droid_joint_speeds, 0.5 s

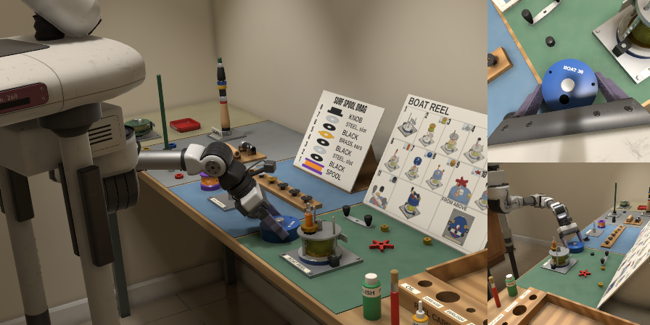R joints -81 83 96 136 113 56 -23, 675 -9 27, 49 -36 -80, -59 -81 0, 96. Torso joints 595. Camera -443 -1269 744, 60 74 -31, 76 -65 -8

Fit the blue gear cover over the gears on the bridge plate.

[0.07, 0.07, -0.19, 0.10, 0.02, 0.19, -0.37, 0.22, 0.000]
